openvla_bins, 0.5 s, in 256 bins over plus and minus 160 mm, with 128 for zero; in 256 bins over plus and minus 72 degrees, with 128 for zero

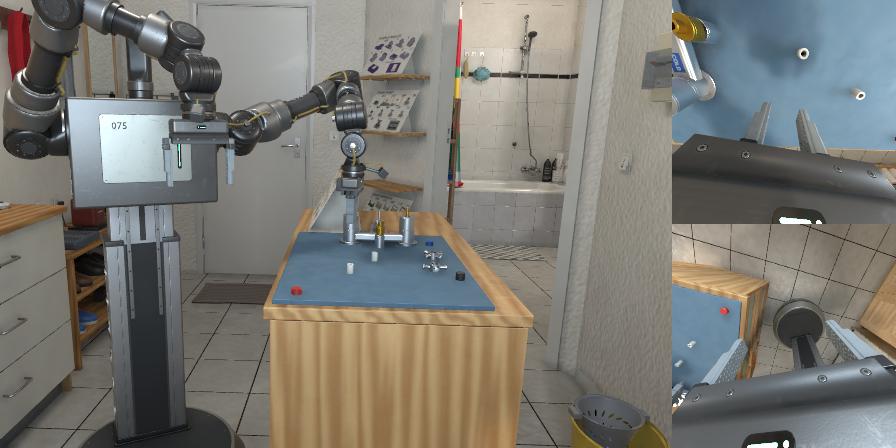R -279 -91 1091, -3 98 21, -90 7 -44, 110. L 44 -17 1525, -3 98 21, -21 20 -96, 37. Base. Camera 1292, 3 -98 -21

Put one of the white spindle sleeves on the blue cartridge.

128 128 128 128 128 128 255 126 153 76 128 129 127 85 128 128 128
